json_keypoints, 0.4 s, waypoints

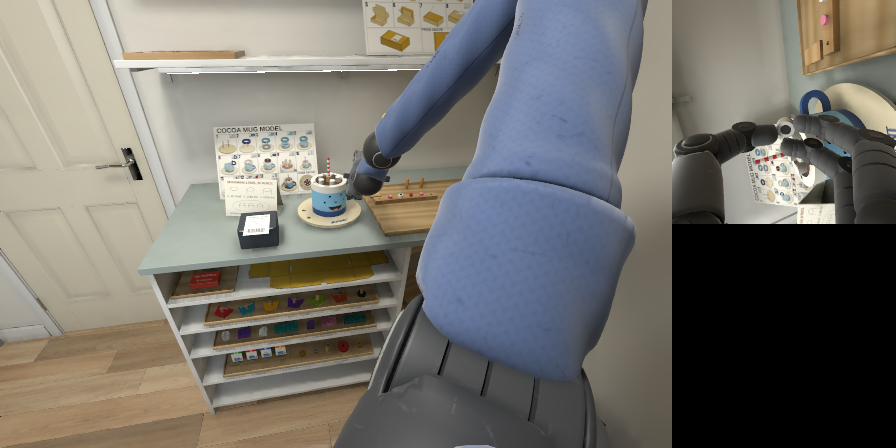R 508 -908 181, 53 -78 -33, -7 35 -93, 9, tips 0 -18 158, 15 19 160, -15 7 159. Base. Head -60 32. Camera 97 -86 558, 43 -73 -53, -86 -51 0
{"arm": {"points": [444.4, -814.5, 220.9, 509.3, -913.0, 194.7, 507.3, -903.0, 167.9], "thumb": [0.0, -18.2, 158.1], "index": [15.2, 19.0, 160.0], "middle": [-15.2, 7.0, 158.7]}, "base": [0.0, 0.0, 0.000], "head": [-1.040, 0.553]}

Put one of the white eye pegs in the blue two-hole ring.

{"arm": {"points": [467.3, -770.6, 182.5, 537.6, -867.7, 170.7, 531.3, -867.8, 151.8], "thumb": [0.0, -15.7, 157.1], "index": [15.2, 15.2, 158.2], "middle": [-15.2, 6.9, 158.7]}}
